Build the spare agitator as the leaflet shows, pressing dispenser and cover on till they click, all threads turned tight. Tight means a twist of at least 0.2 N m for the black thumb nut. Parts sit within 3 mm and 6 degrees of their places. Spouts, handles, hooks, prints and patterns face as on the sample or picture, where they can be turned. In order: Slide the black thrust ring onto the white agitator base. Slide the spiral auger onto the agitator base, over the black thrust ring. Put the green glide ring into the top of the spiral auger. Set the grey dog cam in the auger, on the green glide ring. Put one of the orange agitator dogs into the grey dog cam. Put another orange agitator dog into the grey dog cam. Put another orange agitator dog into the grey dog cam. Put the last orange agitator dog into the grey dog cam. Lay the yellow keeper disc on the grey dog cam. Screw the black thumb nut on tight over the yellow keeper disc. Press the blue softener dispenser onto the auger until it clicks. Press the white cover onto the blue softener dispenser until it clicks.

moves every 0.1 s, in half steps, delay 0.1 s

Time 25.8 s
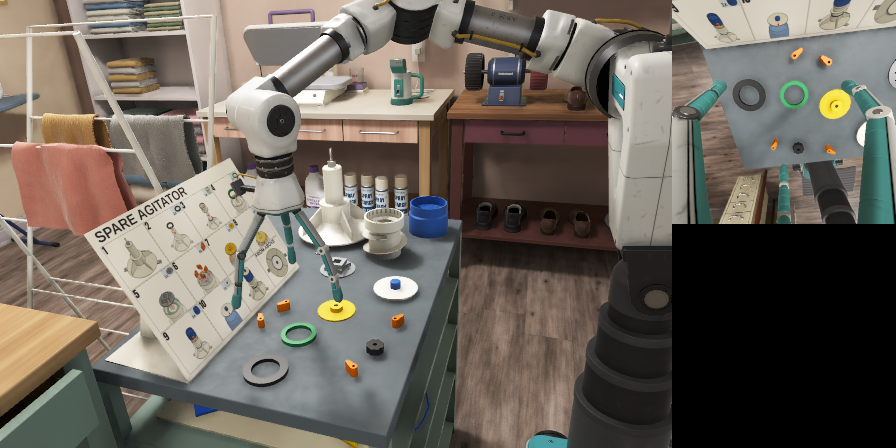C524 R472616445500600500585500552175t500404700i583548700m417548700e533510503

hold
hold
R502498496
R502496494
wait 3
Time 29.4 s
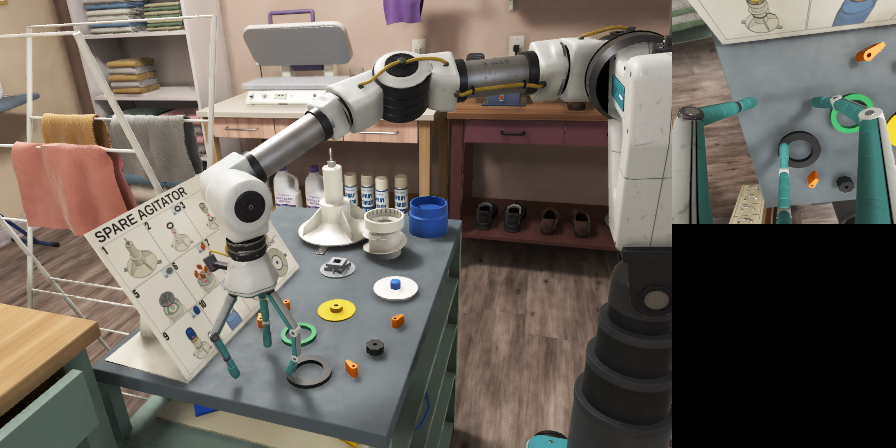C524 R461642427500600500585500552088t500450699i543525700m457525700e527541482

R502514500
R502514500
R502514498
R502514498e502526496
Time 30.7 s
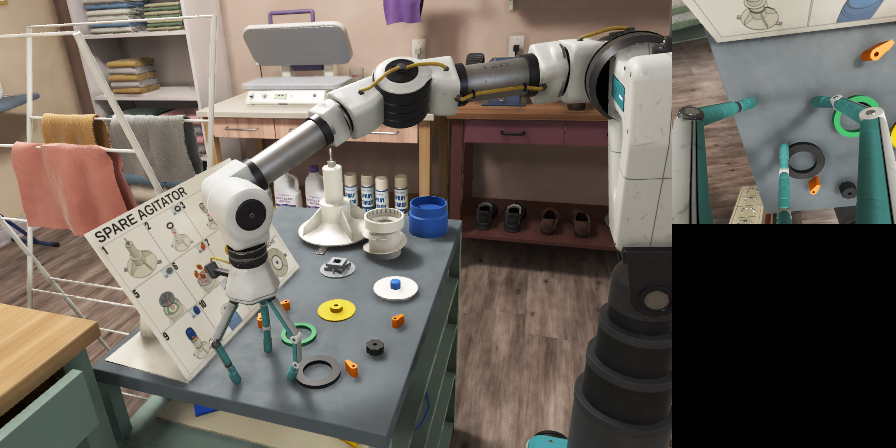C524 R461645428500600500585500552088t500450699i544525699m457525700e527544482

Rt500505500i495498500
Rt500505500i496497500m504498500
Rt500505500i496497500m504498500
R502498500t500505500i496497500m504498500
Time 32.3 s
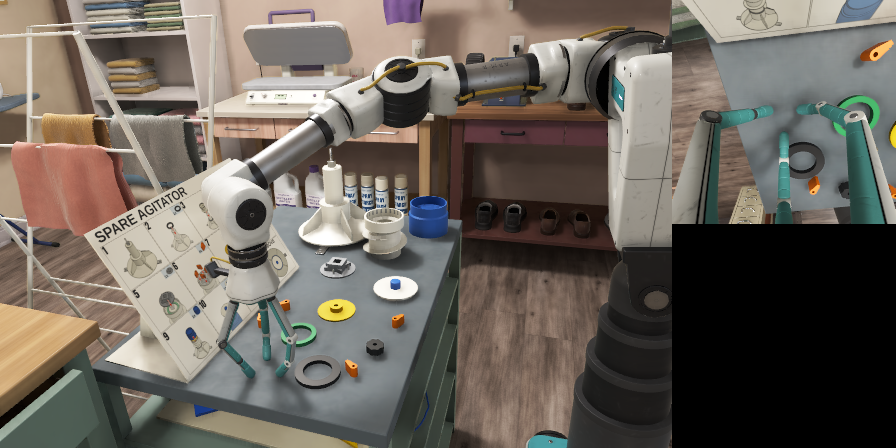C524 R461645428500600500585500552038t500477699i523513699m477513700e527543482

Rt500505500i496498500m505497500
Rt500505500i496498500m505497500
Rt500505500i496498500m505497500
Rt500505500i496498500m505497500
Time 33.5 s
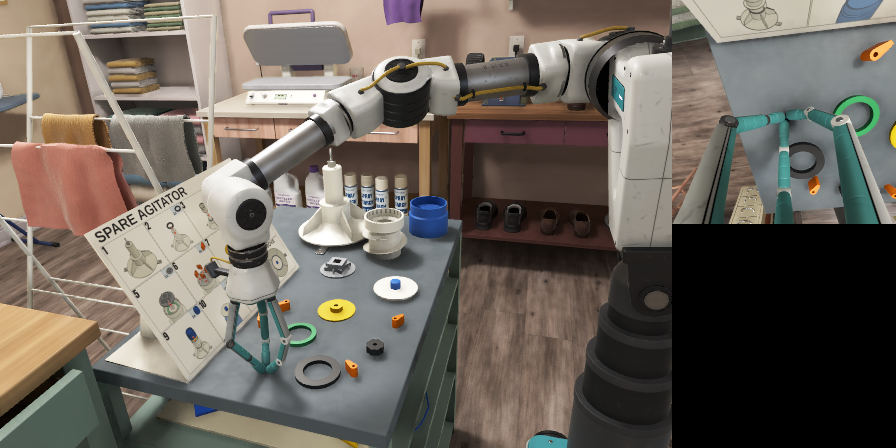C524 R461645428500600500585500552002t500496700i508505699m493504700e527543482

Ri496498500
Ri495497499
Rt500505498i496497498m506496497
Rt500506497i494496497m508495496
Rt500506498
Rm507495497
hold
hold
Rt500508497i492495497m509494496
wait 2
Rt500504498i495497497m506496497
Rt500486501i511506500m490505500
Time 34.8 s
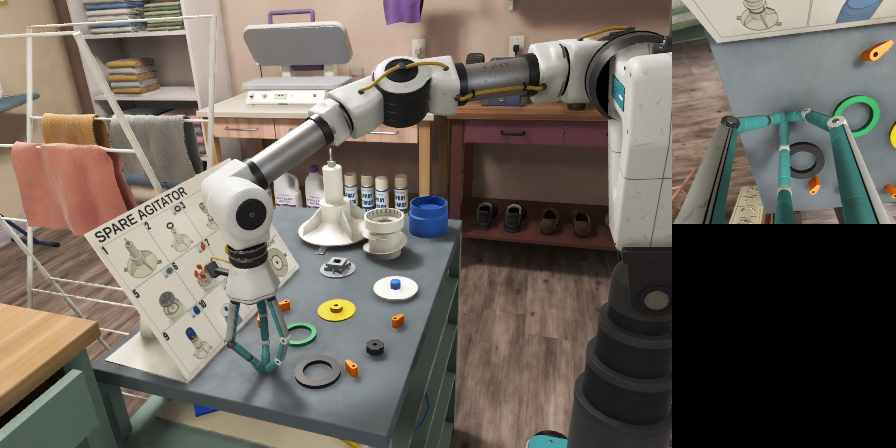C524 R461645428500600500585500552000t500496700i506503700m495504700e527543482

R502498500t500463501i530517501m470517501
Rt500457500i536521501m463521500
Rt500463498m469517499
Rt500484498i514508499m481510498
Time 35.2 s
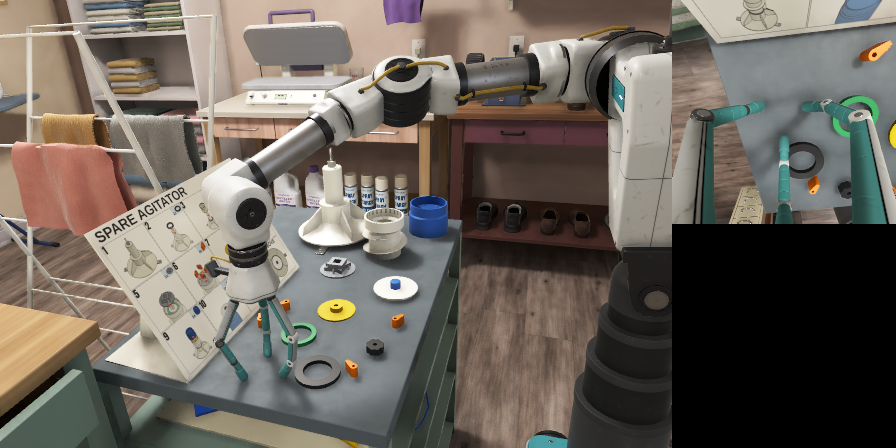C524 R461644428500600500585500552072t500456700i536521700m464521700e527543482

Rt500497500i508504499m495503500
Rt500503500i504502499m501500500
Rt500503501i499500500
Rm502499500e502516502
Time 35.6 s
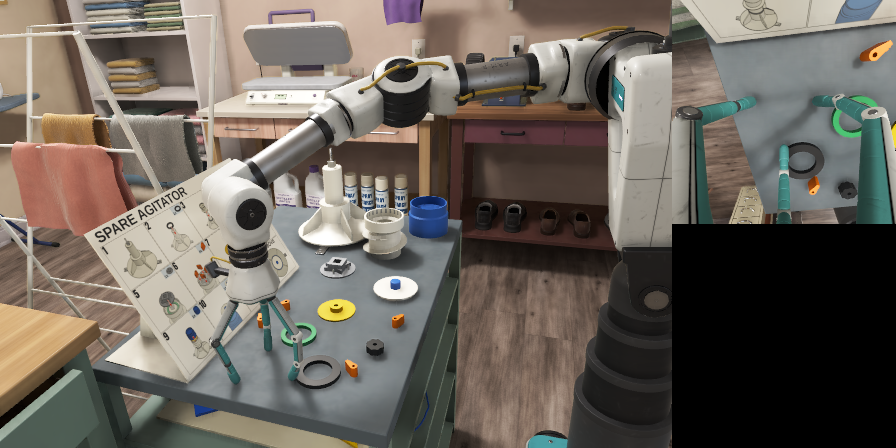C524 R461645428500600500585500552091t500449699i546526699m455526699e527543482

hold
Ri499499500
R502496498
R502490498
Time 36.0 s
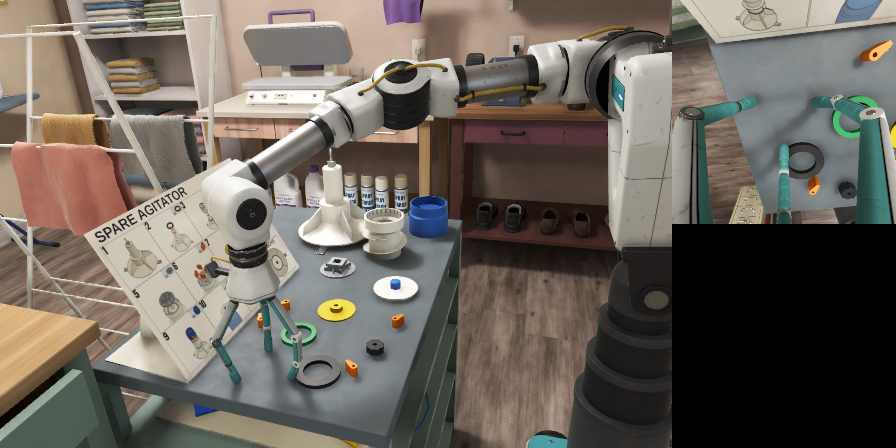C524 R461645428500600500585500552089t500449700i544525699m456526699e527545483

R502482498
R502474498
R502470498
R502472498
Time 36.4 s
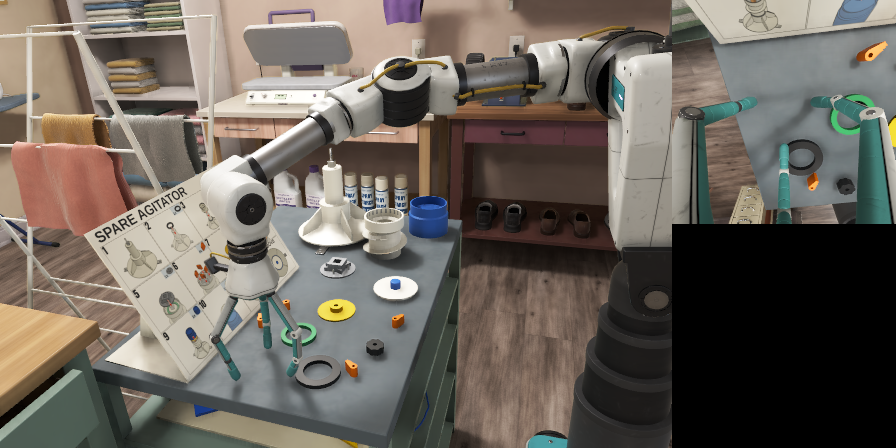C524 R461642428500600500585500552089t500449700i544525699m456526699e527543483

R502480500
hold
hold
R502496498
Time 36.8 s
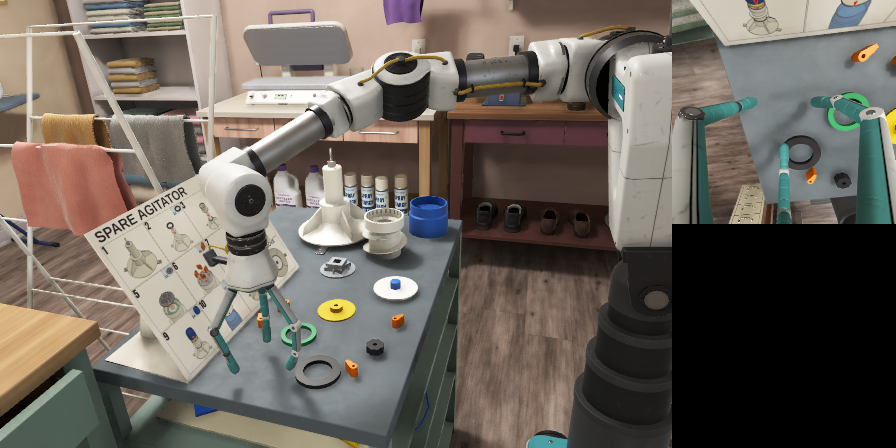C524 R461639428500600500585500552089t500449700i544525699m456526699e527541484

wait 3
R508496499
R518496497
R536494494500504500500
R555492492500506500500
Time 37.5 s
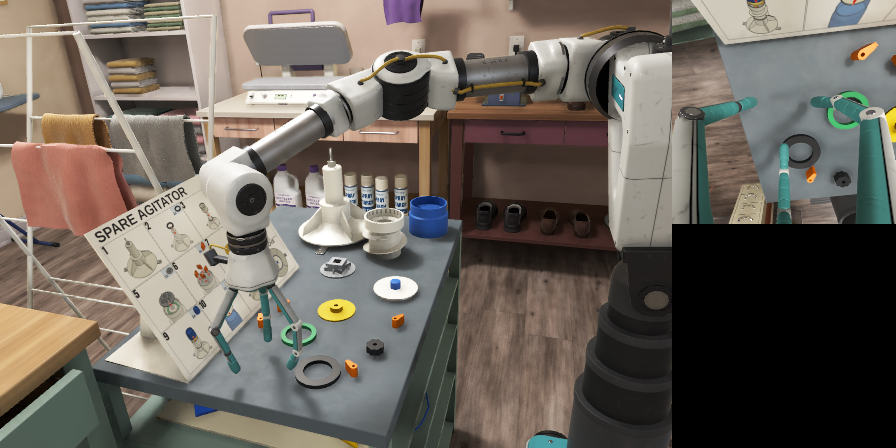C524 R462639428500600500585500552089t500449700i544525699m456526699e527540485

R575490489500510500500
R587486486500510500500
R587488488500510500500
R577490489500510500500
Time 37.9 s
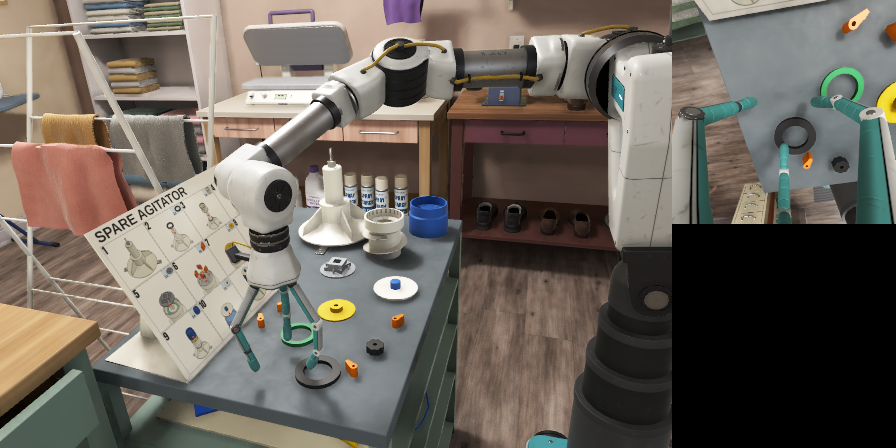C524 R473638426499600500588501548089t500449700i544525699m456526699e527533492

R559494490
R539496493
R522498495
hold
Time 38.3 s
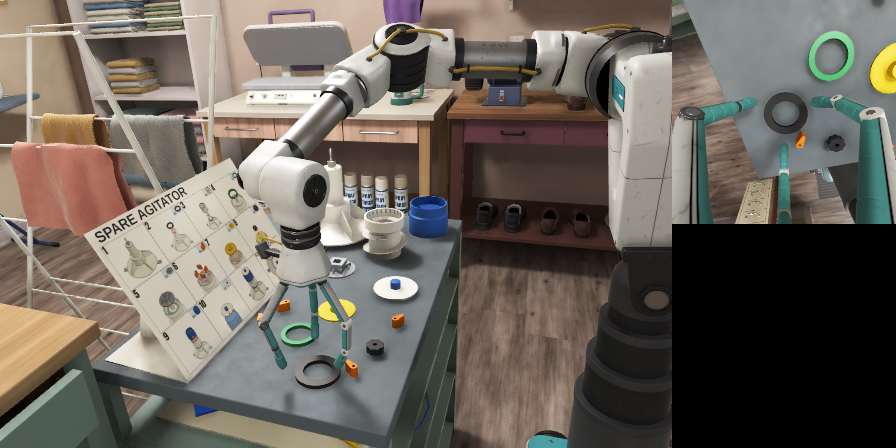C524 R482637425499600500589501545089t500449700i544525699m456526699e528530495

hold
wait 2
R500502498
R500504496
R500508496
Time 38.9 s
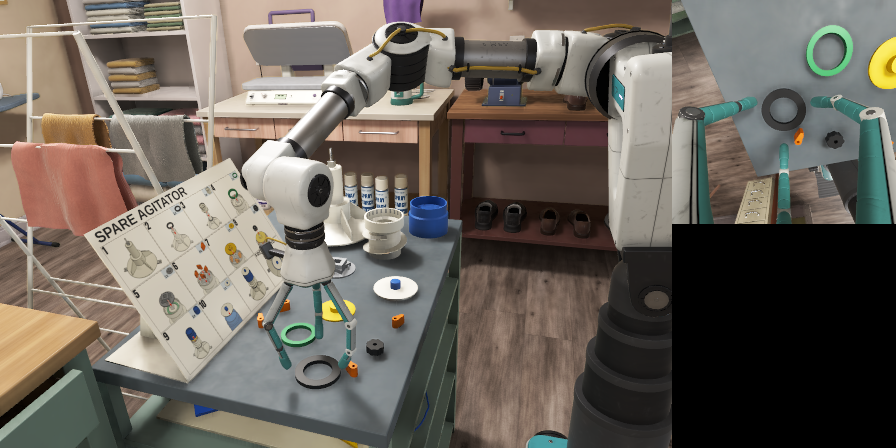C524 R483637425500600500590500545089t500449700i544525699m456526699e528530495

R502510496
R502514498
R502514498
R502514498
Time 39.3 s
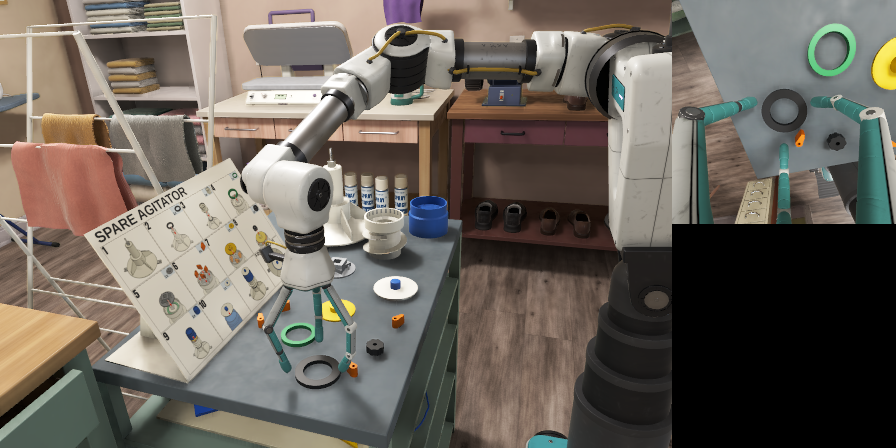C524 R483639425500600500589500545089t500449700i544525699m456526699e528532494

R502512498
R502512498
R500512498
R500514498
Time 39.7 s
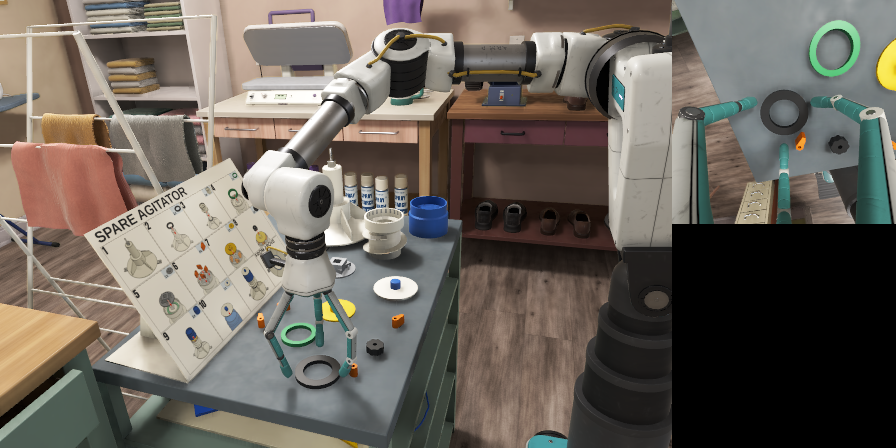C524 R483641425500600500589500545089t500449700i544525699m456526699e527533494

R500514498
R502514500
R502512500
R502512498
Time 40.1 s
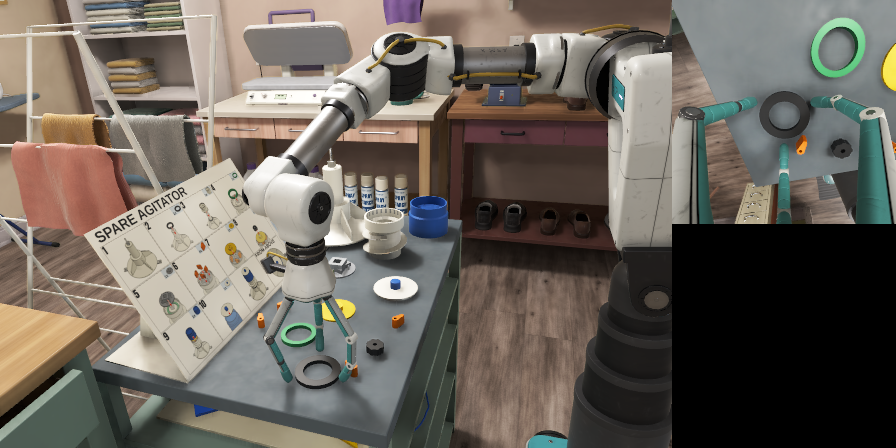C524 R483644425500600500589500545089t500449700i544525699m456526699e527535494

R500512498
R500512498
R502498498
Rm500499501
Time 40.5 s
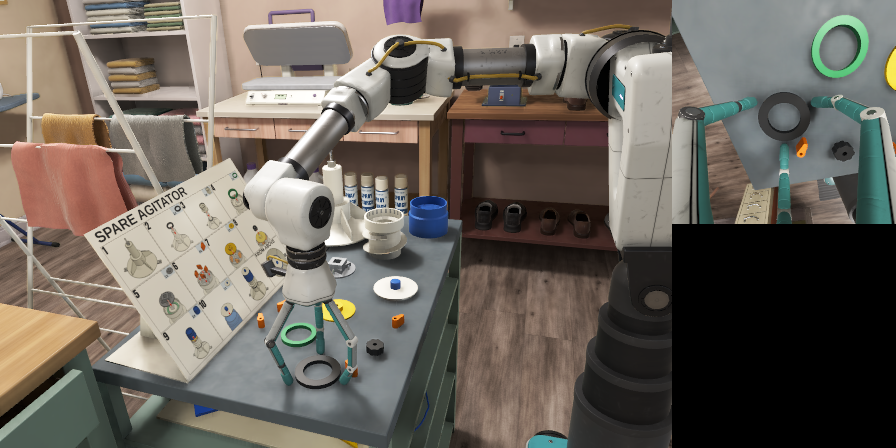C524 R483645425500600500590500545089t500449700i544525699m456526699e527536493

hold
Ri499500501
Rm500499500
hold
R500500498t500503500i497498500m503498500
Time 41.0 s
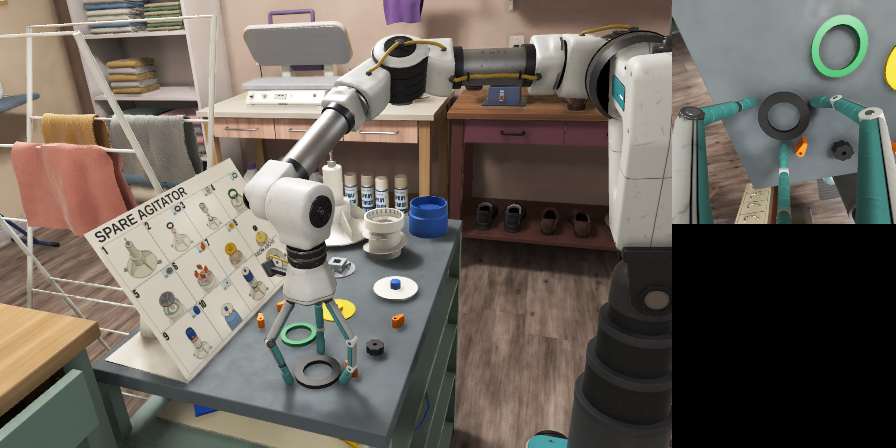C524 R483645425500600500589500545088t500449700i543525700m457524700e527535494

Rt500505500i496497500m505498500
Rt500505500
Rt500505500i496498500m505498500
Rt500505500i496498500m504498500
Rt500505500i496498500m504497500
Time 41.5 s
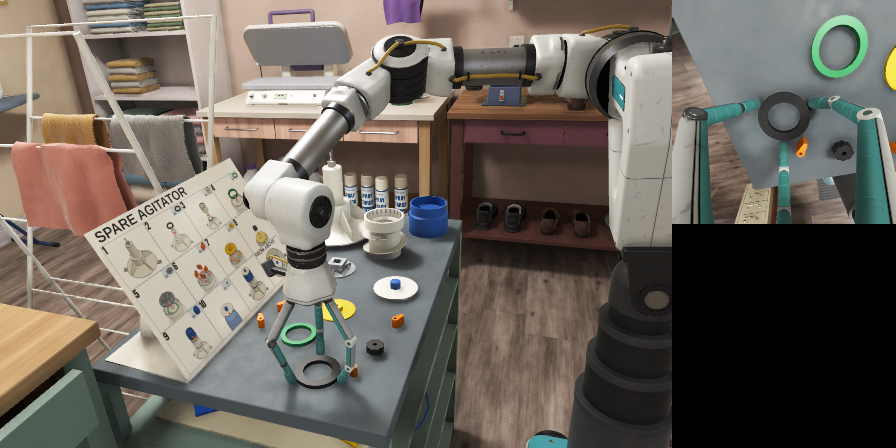C524 R483645425500600500589500545077t500456700i540523700m461523700e527535494

Rt500505500i496498500m504497500
Rt500506500i496498500m504497500
Rt500500499i496497500m500499500
Rt500503499m504497499
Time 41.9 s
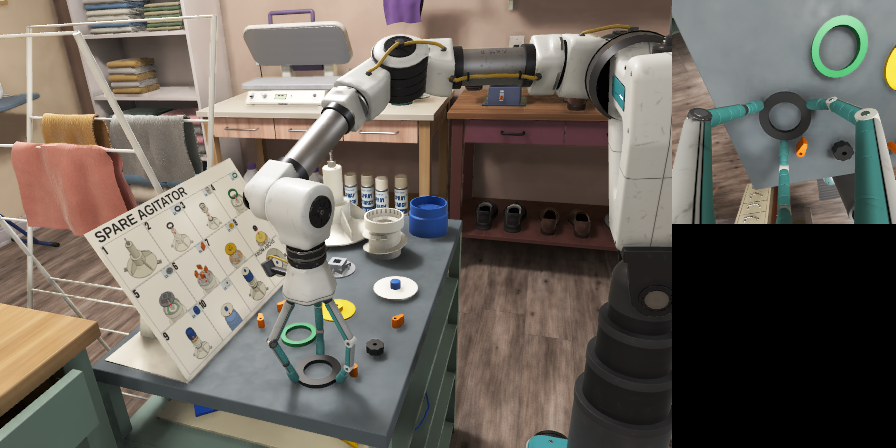C524 R483645425500600500589500545072t500460700i538522700m463522700e527535494

Rt500507498i491495498m509494498
Rt500508499i492495499m509495499
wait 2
R500492498
R500484498i492495499
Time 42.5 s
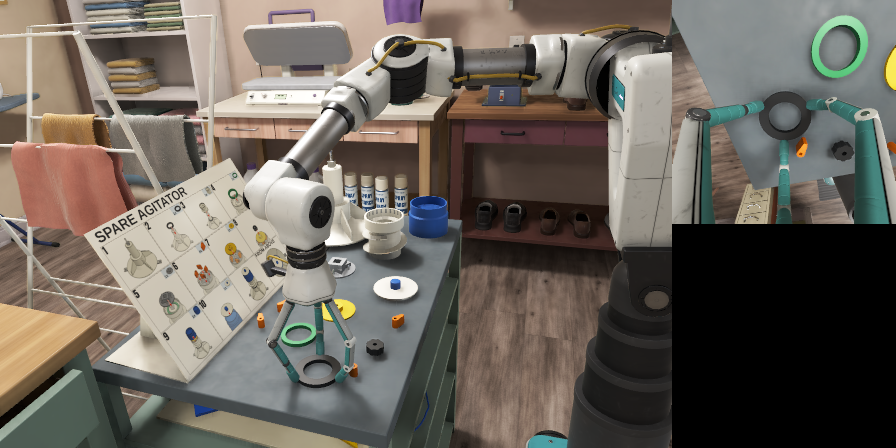C524 R483645425500600500589500545070t500461699i537522699m464521699e527535494

R500468498
R502454500
R503442508
R505436522
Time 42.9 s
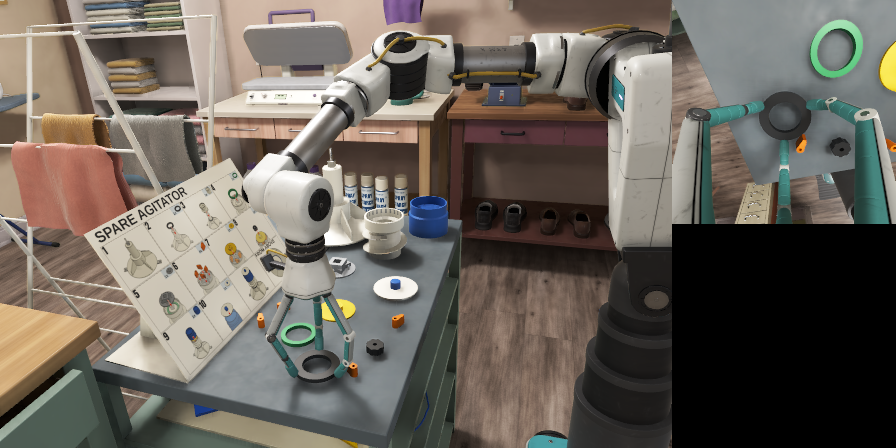C524 R483640425500600500590500545070t500461699i537522699m464522700e528532495

R505432550
R505432582
R507434609
R508438625500500498500
